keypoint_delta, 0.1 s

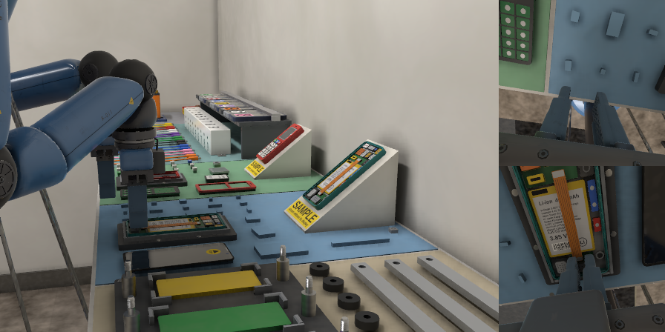R -186 286 869, 0 100 0, 24 0 -97, 9. L -274 275 1018, 0 100 0, 24 0 -97, 30. Base. Camera 314, 0 22 98, 100 0 0

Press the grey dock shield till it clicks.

R501500500502500491497500509 L500500500 B500500500
